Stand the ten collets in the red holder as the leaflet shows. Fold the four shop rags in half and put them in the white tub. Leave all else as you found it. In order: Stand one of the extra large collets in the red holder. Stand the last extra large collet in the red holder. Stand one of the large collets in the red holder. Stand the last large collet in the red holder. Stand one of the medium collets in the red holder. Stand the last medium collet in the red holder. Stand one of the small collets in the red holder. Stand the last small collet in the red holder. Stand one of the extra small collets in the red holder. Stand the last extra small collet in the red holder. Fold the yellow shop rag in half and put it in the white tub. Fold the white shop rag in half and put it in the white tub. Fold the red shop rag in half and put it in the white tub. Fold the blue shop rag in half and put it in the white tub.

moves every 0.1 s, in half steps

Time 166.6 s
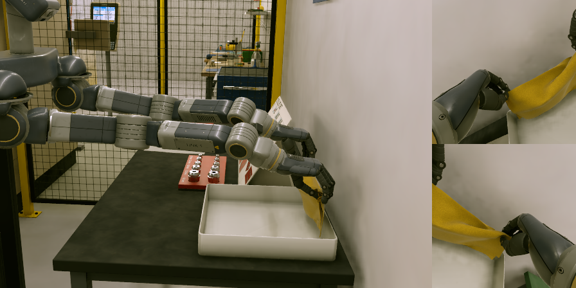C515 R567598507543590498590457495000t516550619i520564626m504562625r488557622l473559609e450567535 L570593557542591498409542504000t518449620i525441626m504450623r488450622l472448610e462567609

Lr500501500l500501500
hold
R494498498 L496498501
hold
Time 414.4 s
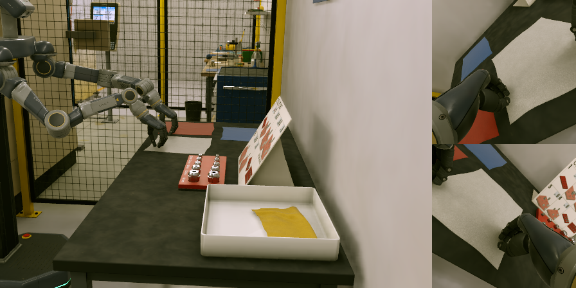C515 R443627716500600500600500502004t515537625i521557625m504556625r488557621l473559609e350598679 L450627768500600500401500512003t515462624i521444625m504444625r488443622l472441609e365572825

R496518499 L498520499
R498508499 L498510499500500500500
R498502499
Lm500499500
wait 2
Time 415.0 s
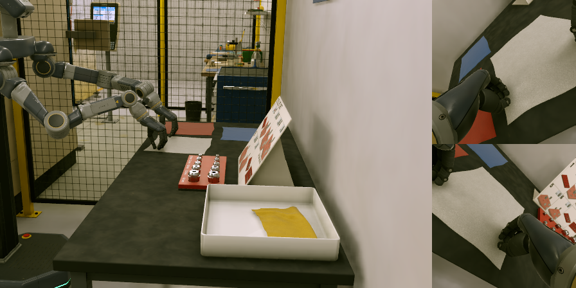C515 R443629716500600500600500502004t515537625i521557625m504556625r488557621l473559609e350599679 L450629768500600500401500512004t515463624i521444625m504444625r488443622l472441609e365573825

R494502498 L491502502i500500501
R490502499 L485502502
R484500500 L477502502
R477500500t499498500 L471504500
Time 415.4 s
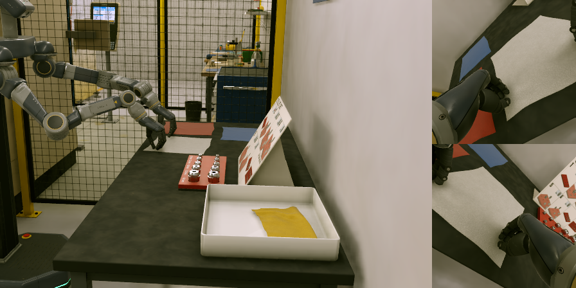C515 R441629716501600500600499502003t516539624i521557625m504557625r488557621l473559609e349600679 L447628768501600500401501512006t515463624i521440627m504443625r488443622l472441609e364574827

R477500502 L468504502
R477500502t499497500 L466504501i499505498
R477500500 L468504502i499506497
R477500500m501499500 L468504502i500506497
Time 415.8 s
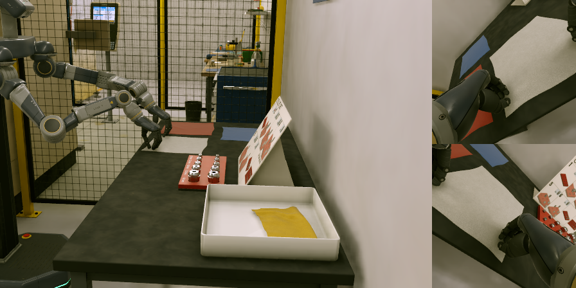C515 R436629716501600500600499502005t515537624i521557625m504557625r488557621l473559609e346603678 L441629768501600500401501512004t515462624i521444625m504443625r488443622l472441609e362575831

R479500500r500497500l500498500 L468502502i500505498e494498515
R479500502t501505499i500497499m500498499r500495500l500495500 L469500500i501500500r500503500l500503500
R477502502t501511497i500495498m500496498 L471500500t500496499i500500501m500502499r500505500l500505500
R477502500t502514496i500493498m500495498 L471500500t501490497i500502500m500504499
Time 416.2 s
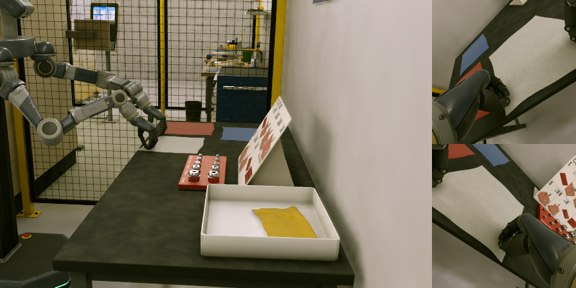C515 R432629717501600500600499502000t515543623i521554624m504556625r488552621l473554609e343605677 L435629768501600500401501512002t515460624i521445625m504442625r488446622l472444609e361575835

R479500500t501510496 L473500501t501488496i499504499
R483498502t500493502i500502501m500501501r500505500l500505500 L477500502t500504501i500498500m500501500r500496500l500496500
R485500500i500502501 L481500501i500497501
R490500499 L485500500
